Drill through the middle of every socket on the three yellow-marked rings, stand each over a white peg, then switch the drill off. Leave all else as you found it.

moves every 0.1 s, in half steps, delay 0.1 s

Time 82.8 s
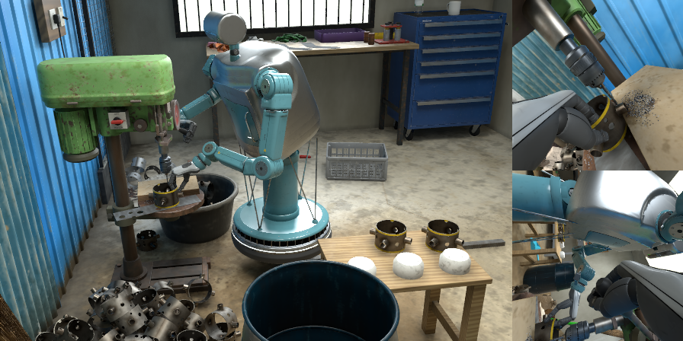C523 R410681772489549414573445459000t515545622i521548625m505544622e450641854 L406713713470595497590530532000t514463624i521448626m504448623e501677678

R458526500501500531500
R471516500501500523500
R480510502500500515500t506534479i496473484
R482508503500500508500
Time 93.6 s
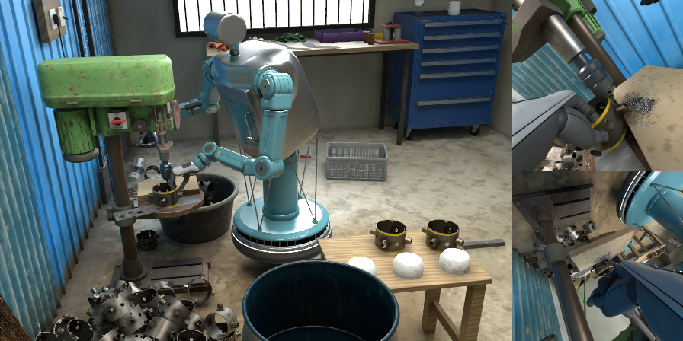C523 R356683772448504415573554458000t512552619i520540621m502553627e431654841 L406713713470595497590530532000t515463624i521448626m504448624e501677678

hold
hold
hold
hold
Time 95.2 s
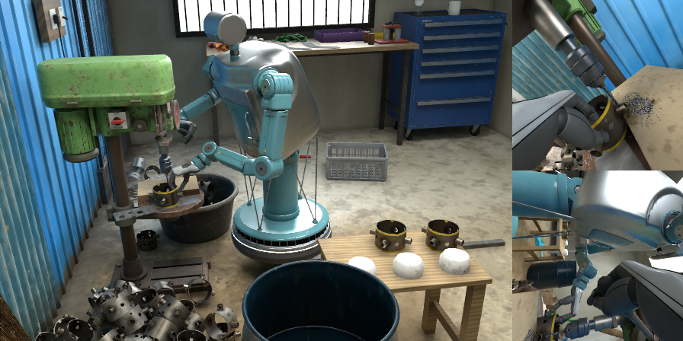C523 R411679771490550414570442458000t511549621i520542622m504554628e452639854 L406713713470595496590530533003t514465625i521447626m504446624e501677678

R516480504 L503480497484496509500t501505500i500491500m500492501
Rt507508497i500495498 L508484485495530504500t501503500
R501496504499498496500 L508490470500556500500i500496500e517484384
L504494465500572500500e505464352
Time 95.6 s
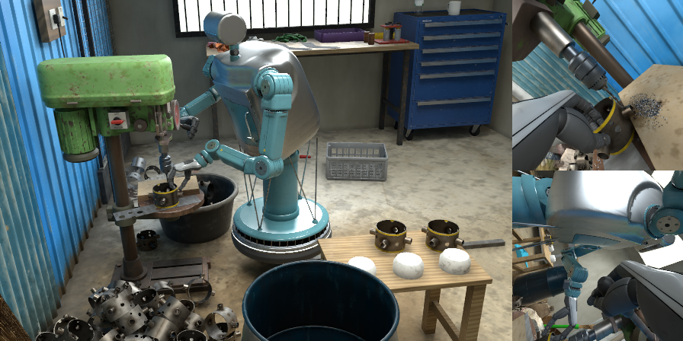C523 R416675771498551414561433459000t511549621i520542622m504554628e453636856 L406710712464592487588538529016t515469625i521438626m504439625e502677678

R499498504 L499498461500582500500e486438337
L494500460502588499500t500499500e462412340
L491500463503580497500e446400368
L488500468503568497500e426394399
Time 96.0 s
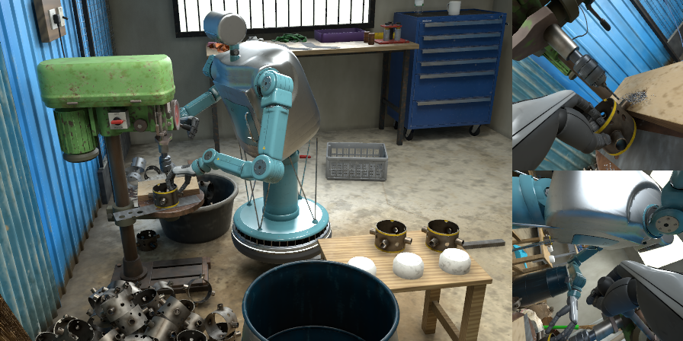C523 R416674771498551414561432459000t512549621i522543623m504554628e453636856 L406709705463592508589538476017t515469625i521437626m504438625e499665646

L484502474502564499500e402380423
L480508475502562499500
Rm500489494 L477510471502560499500
L480506475499544498500e401408511
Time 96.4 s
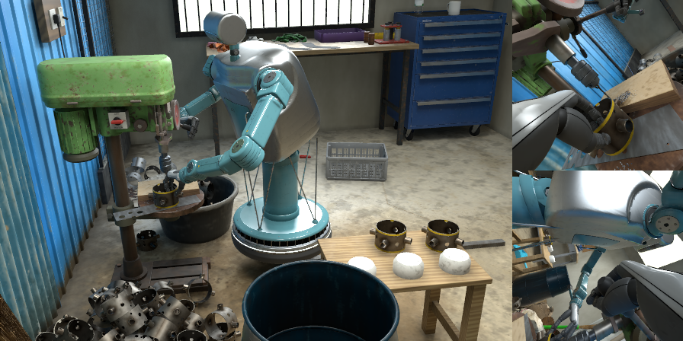C523 R416674771498551414561432459000t512549621i522543623m504554628e453636856 L404711701471592525568538437016t515469625i521437626m504438625e480641630

L489500485i500501500e461466510
Le499502502
Le510512499
Le512514498
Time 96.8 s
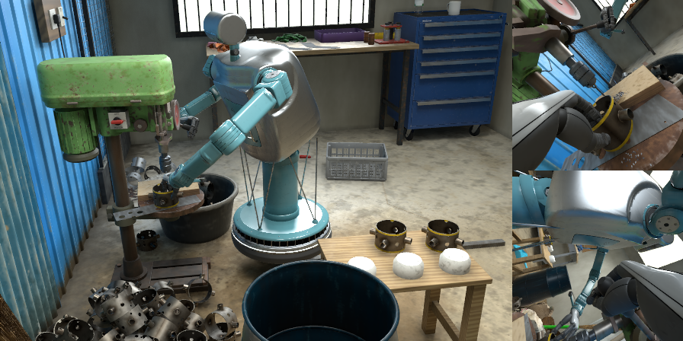C523 R416674771498551414561432459000t512549621i522543623m503553627e453636856 L402711698477593530555538425016t515469625i521438626m504438625e469631631

L499500498500502500500e512514498
Le512516498
Le512516498
L498500501500502500500t500496500i500504500m500502501e509516502
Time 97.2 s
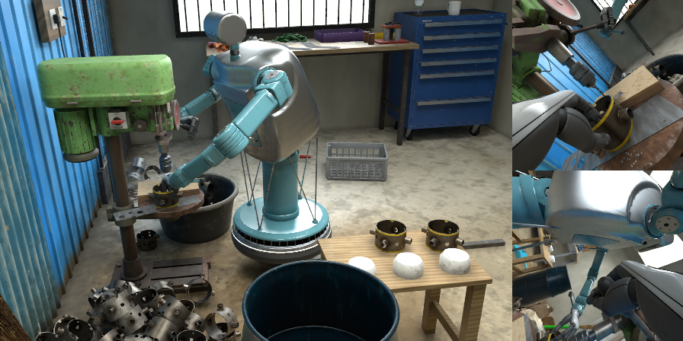C523 R416674771498551414561432459000t512549621i522543623m503553627e453636856 L402711697477593530554538425015t515469625i521438626m504438625e471634631

L491506497500518500500t500494500i500506500m500504501e490514516
L485512492500534500500t500494499i500507499m500505500e471512530
L488510493500526500500t500494499i500507499m500506499e474508525
L495504497500510500500t500495500i500506500m500506500e488502510
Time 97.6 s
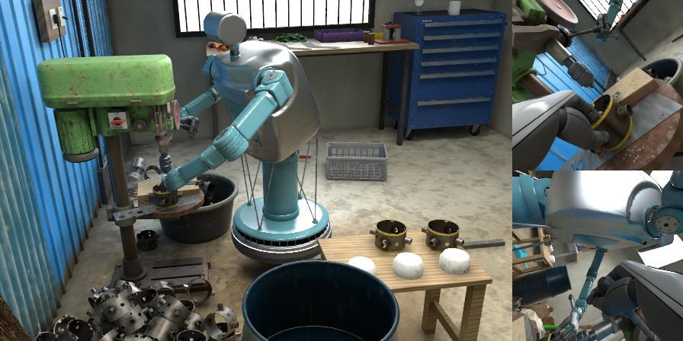C523 R416674771498551414561432459000t512549621i522543623m503553627e453636856 L401712697480593532547538420008t515465625i521442626m504440626e470637634

Rt507509496 Li499500500m500501500e499500502
Lt500498499i500503498m500501499
Lt501491496i499507496m500502498
L500500500t502486494i499511496m500505497
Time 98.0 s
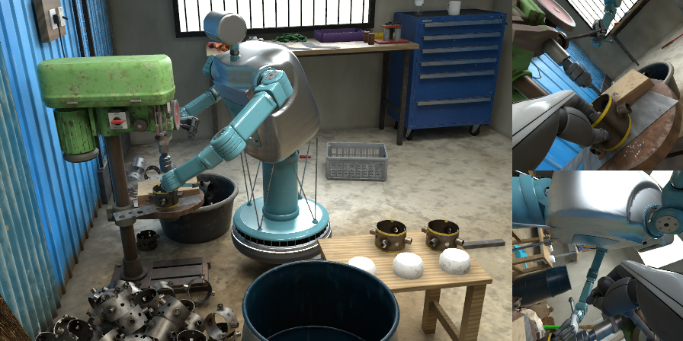C523 R416674771498551414561432459000t512549621i522543623m503553627e453636856 L400713696483593534541538417002t515461625i521445626m504443626e468637635

Lt502485494i499511496m500506497
hold
L499496498505500503500
L501494498509500503500
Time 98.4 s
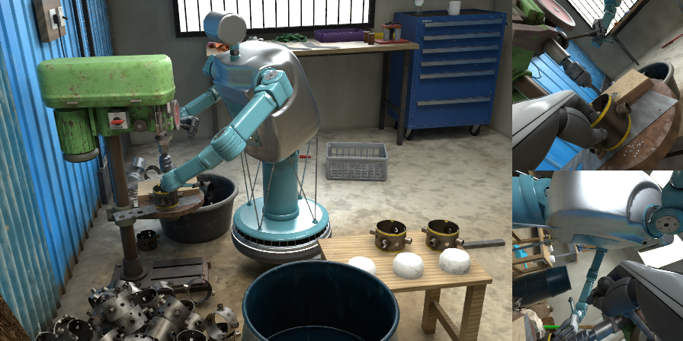C523 R416674771498551414561432459000t512550620i522543623m503553627e453636856 L400713696483593534541538417000t515460624i521447625m504444625e468637635

L503492495512500505500
L504490493510498505500
L515492489507484504500
Rt508508497i498493497 L523494487503466503500
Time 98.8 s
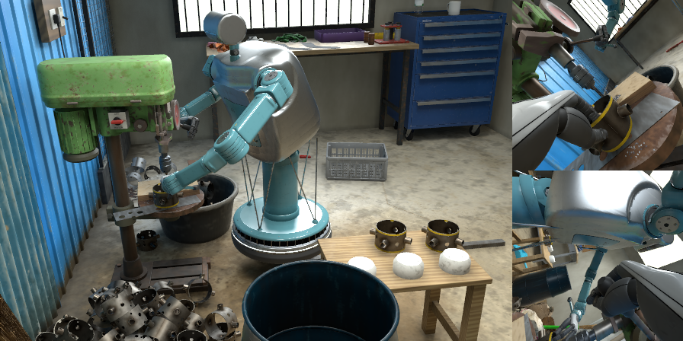C523 R416674771498551414561432459000t512550620i522543623m503553627e453636856 L400712695481590539540544419000t515460624i521447625m504444625e472640635

L528492496503450503500
L529488506503440503500
L529490519503430503500
L525496528501424502500
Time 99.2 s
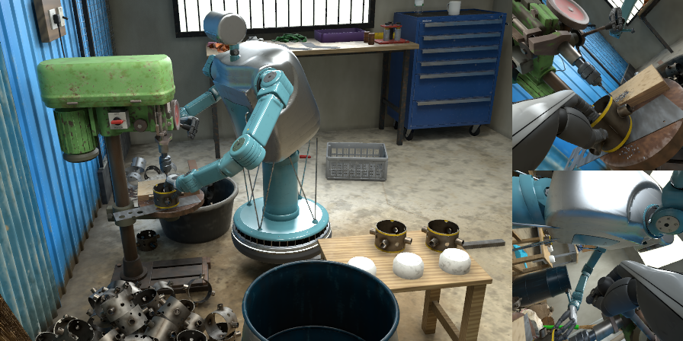C523 R416674771498551414561432459000t513549621i523544624m503552627e453636856 L405711694466589532563546438000t515460624i521447625m504444625e487644628

L519498536501420502500e578598572
L513498542501418502500e556600602
Ri497491496 L504496543499418504500e536594625
L500496542499420504500e516582643
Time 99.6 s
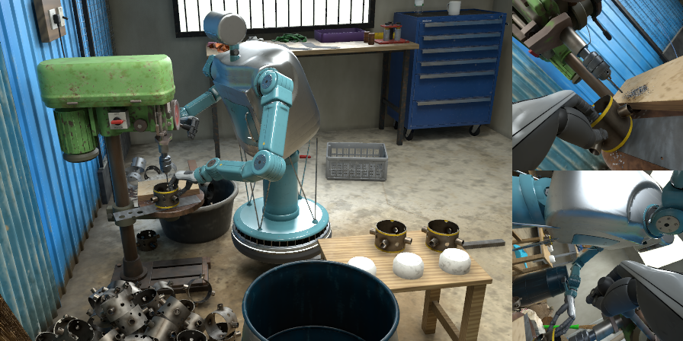C523 R416674771498551414561432459000t513549621i523544624m503552627e453636856 L409711700455589508587546483000t515460624i521447625m504444625e503662641

L495496539499426504500e493560644
L492498536499432502500e475538631
Ri499493496 L491498532499444502500e467522612
L491500526499456502500e471510590
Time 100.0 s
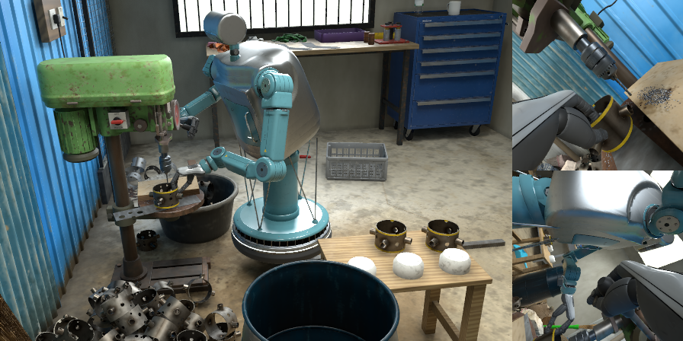C523 R416674771498551414561432459000t512549621i521544623m503552627e453636856 L408711706456588483583547531000t515460624i521447625m504444625e502675669

L493498517499474502500
Rt508509496i499494498
hold
hold
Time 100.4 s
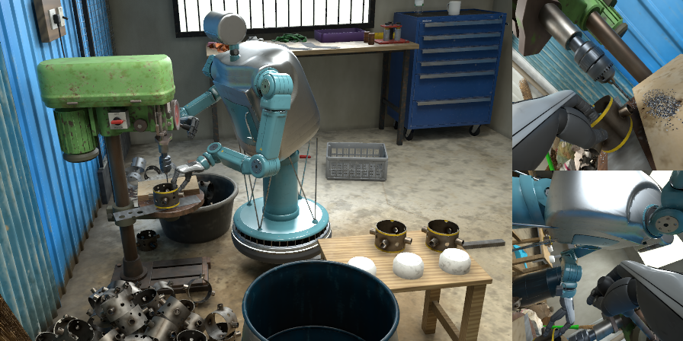C523 R416675771498551414561432459000t512549621i521543622m503552627e452636856 L407711709461588474574547547000t515460624i521447625m504444625e498676682

Ri497491496
hold
Ri497491496m502492496
Rt510510496i501493497
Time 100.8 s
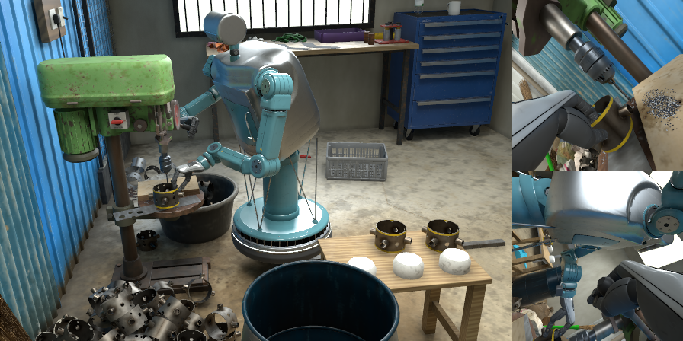C523 R416674771498551414561432459000t511548621i519545624m503551626e453636856 L407711709460588474574547547000t515460624i521447625m504444625e498676682

L500498500499500502500
hold
Ri499492496
Rt508510496 L501498502
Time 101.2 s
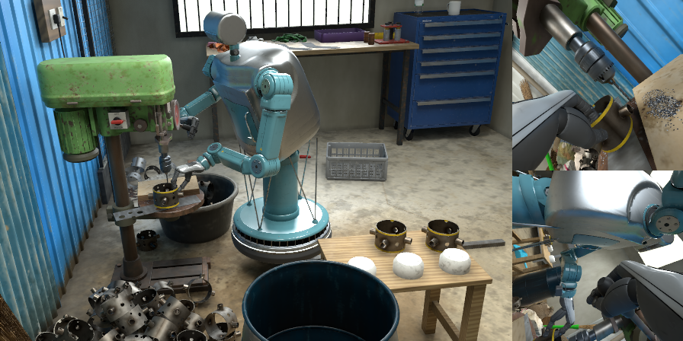C523 R416674771498551414560432459000t513548621i522544624m504552627e453636856 L407711709460588474574548547000t515460624i521447625m504444625e498676682

Ri497491495
hold
hold
Rt510511496i500493497
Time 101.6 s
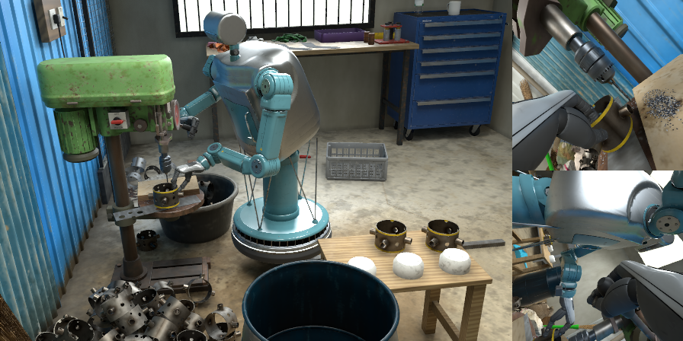C523 R416674771498551414561432459000t511547621i519545624m504552627e453636856 L407711709460588474574548547000t515460624i521447625m504444625e498677682

hold
L499498504500500500500
L501502516504496499500t503487496i500509497m500504499
L501504525506494498500t503488496i500508497
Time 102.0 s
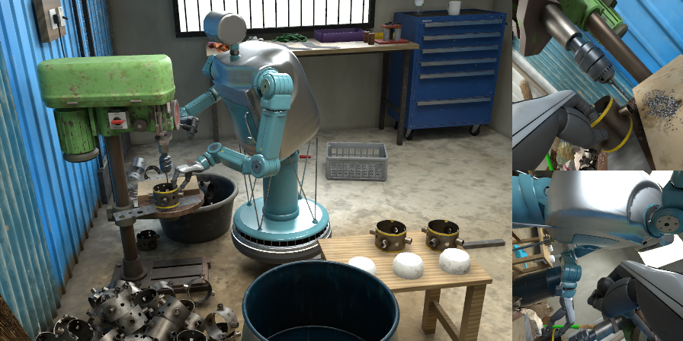C523 R416675771498551414560432459000t511547621i519545624m504552627e453636856 L407711709460588474574548547000t515460624i521447625m504444625e498677682

L498502528504496501500t503489496m500503499
L498504521i499507497
L500506515
L502506506t502489496
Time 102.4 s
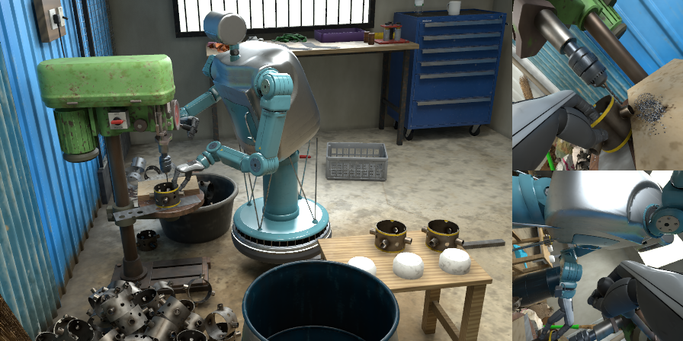C523 R416675771498551414560432459000t511547621i519545624m504552627e453636856 L407712714462589476573545551000t515461624i522447625m504444626e497676687

Li499506498
L500500500
hold
hold
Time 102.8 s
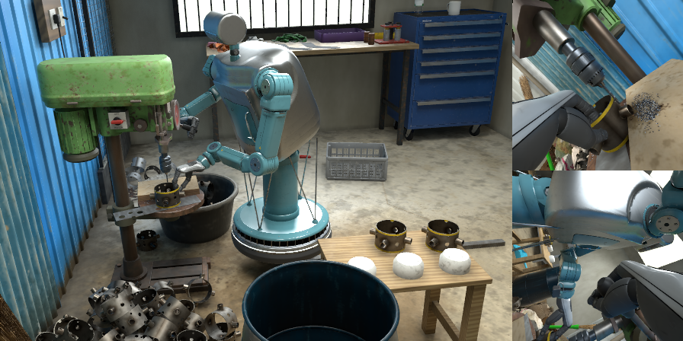C523 R416674771498551414560432459000t511547621i519545624m504552627e453636856 L407713715461589476573546551000t515461624i521447625m504444626e497676688

hold
hold
hold
hold
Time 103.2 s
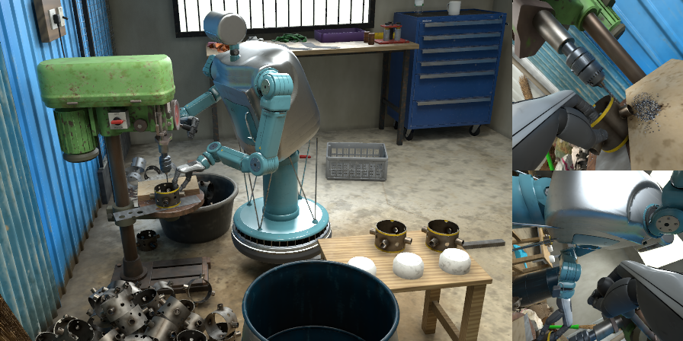C523 R416674771498551414560432459000t511547621i519545624m504552627e453636856 L407713715461589476573546551000t515461624i521447625m504444626e497676688

hold
hold
L500500500500500500500
hold
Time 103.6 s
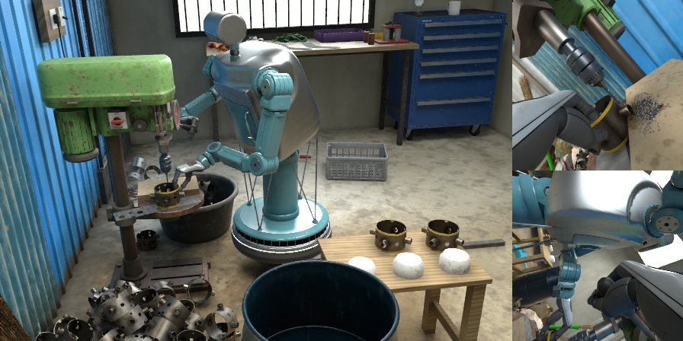C523 R416674771498551414560432459000t511547621i519545624m504552627e453636856 L407713715461589476573546551000t515461624i521447625m504444626e497676688

hold
hold
hold
hold
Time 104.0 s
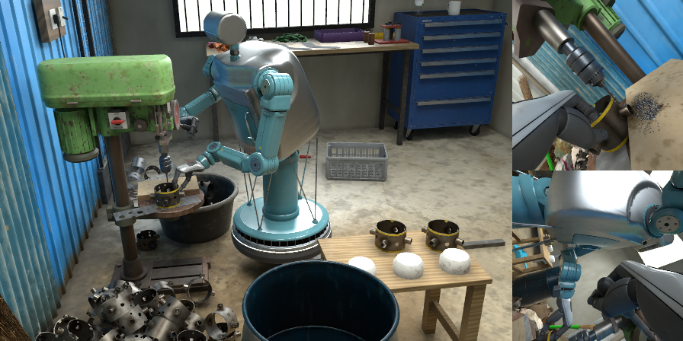C523 R416674771498551414560432459000t511547621i519545624m504552627e453636856 L407713715462589476573545551000t515461624i521447625m504444626e497676688

L498500501
Lt503490497m501504498
L496500501
hold
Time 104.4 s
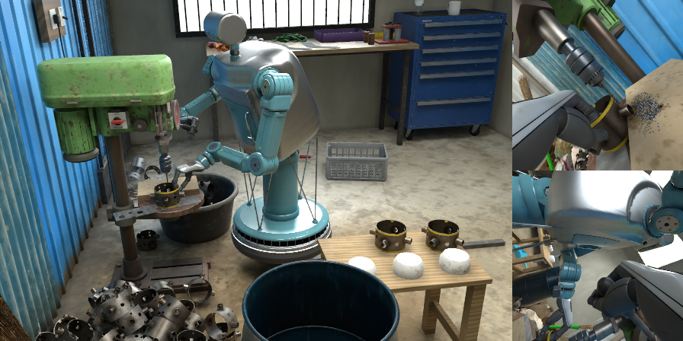C523 R416674771498551414560432459000t511547621i519545624m504552627e453636856 L407713715462589476573545551000t515461624i521447625m504444626e497676688

hold
hold
hold
hold
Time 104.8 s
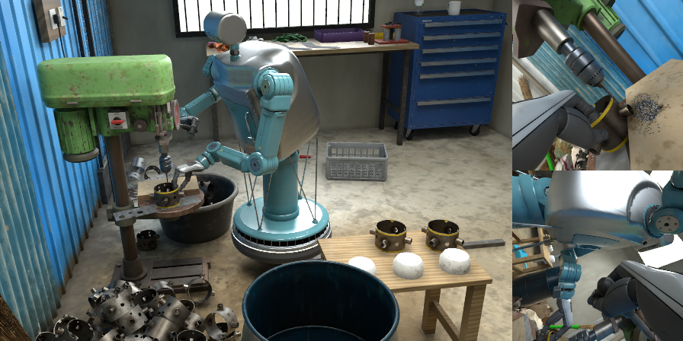C523 R416674771498551414560432459000t511547621i519545624m504552627e453636856 L407713715462589476573545551000t515461624i521447625m505444625e497676688

hold
hold
hold
hold
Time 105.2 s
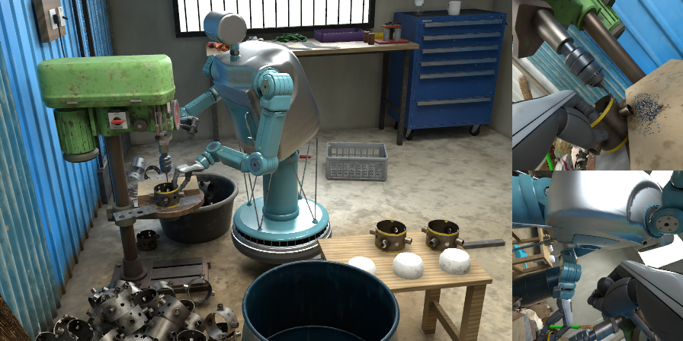C523 R416674771498551414560432459000t511547621i519545624m504552627e453636856 L407713715462589476573545551000t515461624i521447625m505444625e497676688

hold
hold
hold
hold
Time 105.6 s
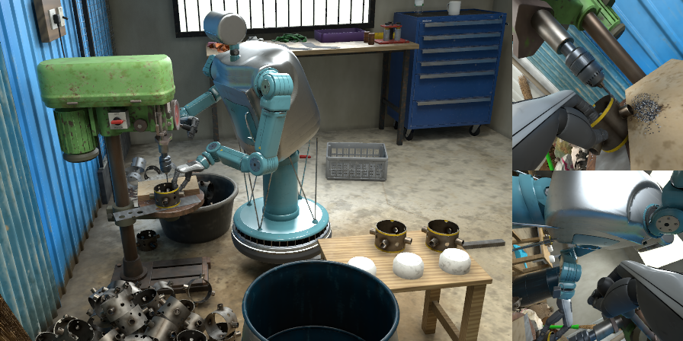C523 R416674771498551414560432459000t511547621i519545624m504552627e453636856 L407713715462589476573545551000t515461624i521447625m505444625e497676688

hold
hold
hold
hold
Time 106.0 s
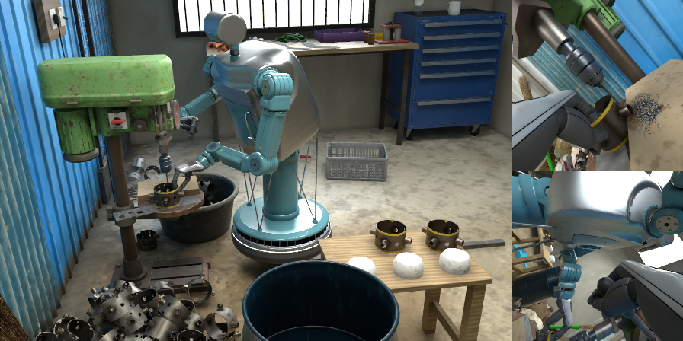C523 R416674771498551414560432459000t511547621i519545624m504552627e453636856 L407713715462589476573545551000t515461624i521447625m505444625e497676688

hold
hold
hold
hold
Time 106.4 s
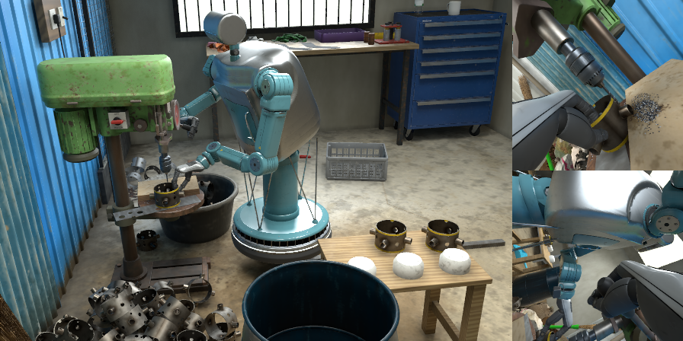C523 R416674771498551414560432459000t511547621i519545624m504552627e453636856 L407713715462589476573545551000t515461624i521447625m505444625e497676688

hold
hold
Lt504490496
hold
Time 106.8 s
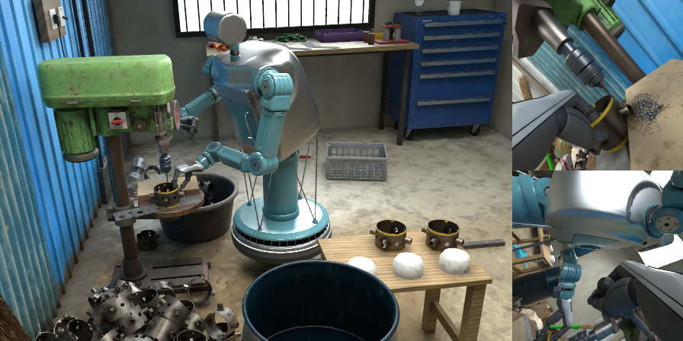C523 R416674771498551414560432459000t511547621i519545624m504552627e453636856 L407713715462589476573545551000t515461624i521447625m505444625e497676688

hold
hold
hold
hold
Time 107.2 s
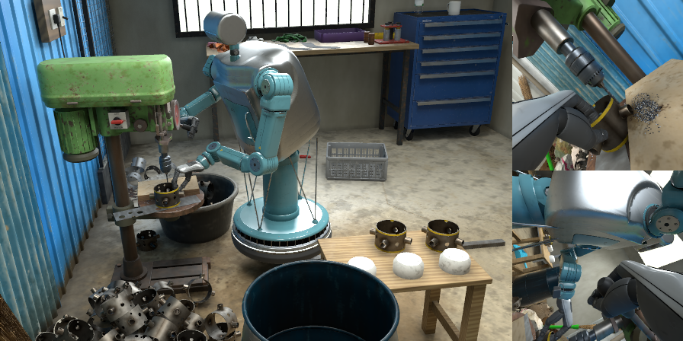C523 R416674771498551414560432459000t511547621i519545624m504552627e453636856 L407713715462589476573545551000t515461624i521447625m505444625e497676688

hold
hold
hold
hold
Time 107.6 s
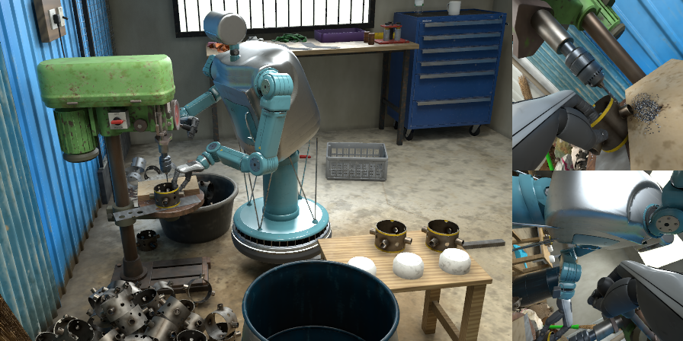C523 R416674771498551414560432459000t511547621i519545624m504552627e453636856 L407713715462589476573545551000t515461624i521447625m505444625e497676688

hold
hold
hold
hold
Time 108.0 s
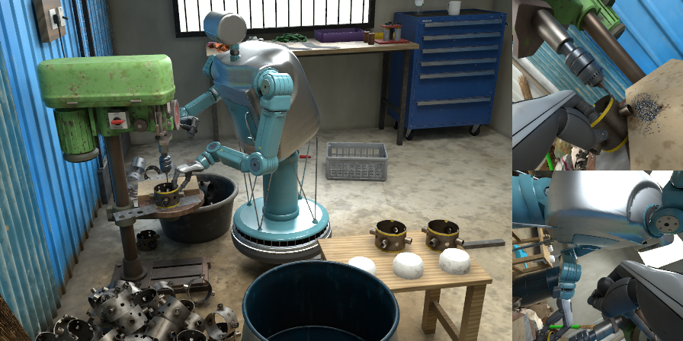C523 R416674771498551414560432459000t511547621i519545624m504552627e453636856 L407713715462589476573545551000t515461624i521447625m505444625e497676688

hold
hold
hold
hold
